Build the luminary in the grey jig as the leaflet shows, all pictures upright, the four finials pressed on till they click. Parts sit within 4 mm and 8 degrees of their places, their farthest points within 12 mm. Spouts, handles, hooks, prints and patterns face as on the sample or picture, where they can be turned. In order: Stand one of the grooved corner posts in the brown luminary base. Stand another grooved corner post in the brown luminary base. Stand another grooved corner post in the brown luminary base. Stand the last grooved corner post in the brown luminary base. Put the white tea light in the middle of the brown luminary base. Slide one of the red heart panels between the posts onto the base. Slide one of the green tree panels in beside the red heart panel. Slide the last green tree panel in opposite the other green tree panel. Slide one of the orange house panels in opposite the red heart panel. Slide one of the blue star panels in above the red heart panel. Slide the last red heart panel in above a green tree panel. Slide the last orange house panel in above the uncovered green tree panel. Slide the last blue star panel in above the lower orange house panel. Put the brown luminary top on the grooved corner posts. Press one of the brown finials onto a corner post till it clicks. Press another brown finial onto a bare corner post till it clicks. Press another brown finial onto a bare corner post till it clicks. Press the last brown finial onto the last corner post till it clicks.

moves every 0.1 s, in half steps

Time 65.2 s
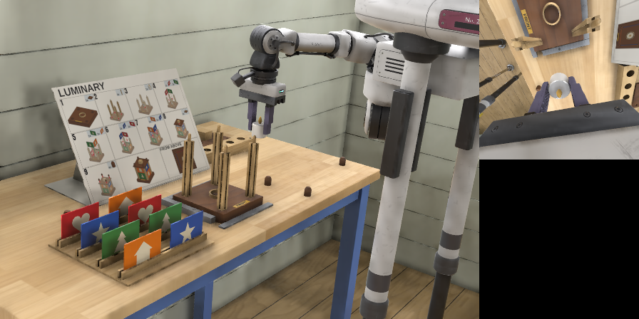C519 R521626661500600501421500561037e599575699

R426468423
R429476420
R433488419
R442520432
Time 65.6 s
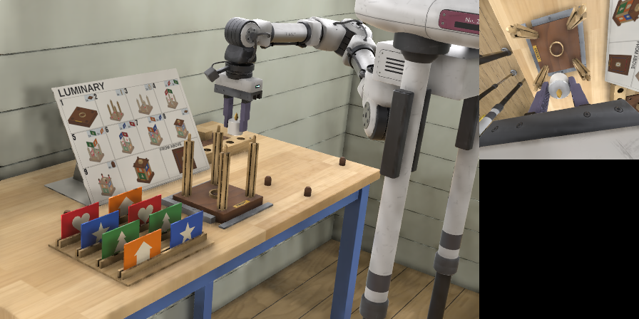C519 R504620642500600501421500561037e576567696

R458554451
R477586474
R491602489
R497606497
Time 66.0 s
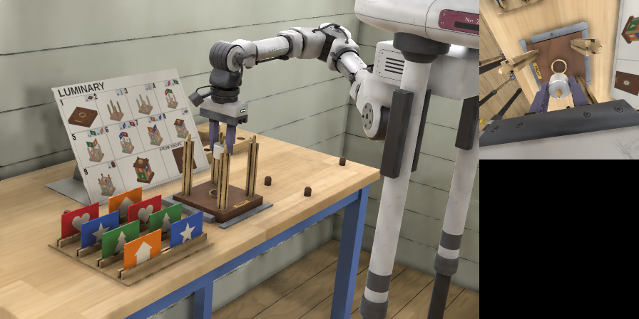C519 R498633636500600501421500561037e565573695

R500598500
R501574501
R500546500
R500520500
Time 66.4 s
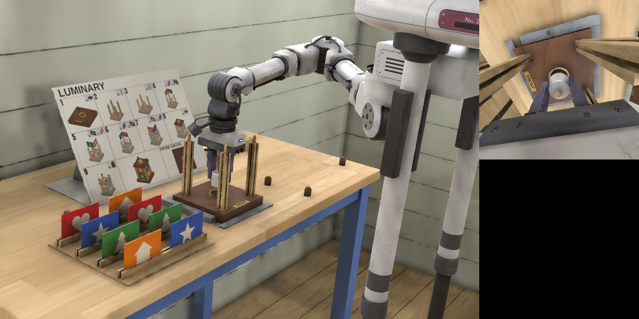C519 R498652635500600500421500561037e563580696

R500506500
hold
hold
R501506501
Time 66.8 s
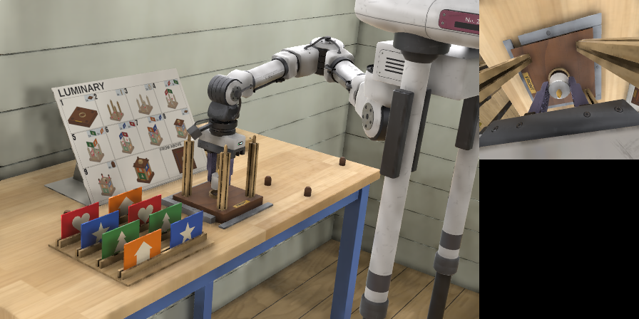C519 R498653635500600500421500561037e563580696

R501512501503500500500
R501514501
R500514500
R500514500
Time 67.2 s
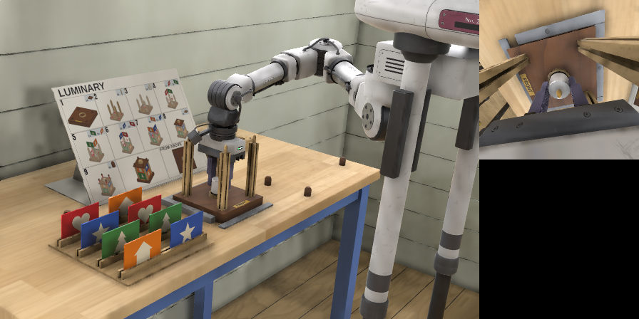C519 R498656635500600502421499561037e563581696

R499512501
R500512500
R500512500
hold
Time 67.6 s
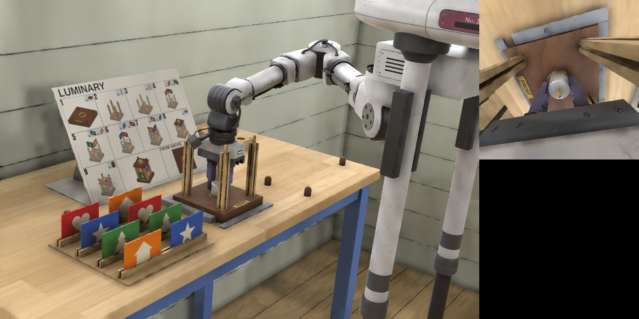C519 R498658636500600502420499561037e562583696

hold
hold
hold
R500500500500500500515
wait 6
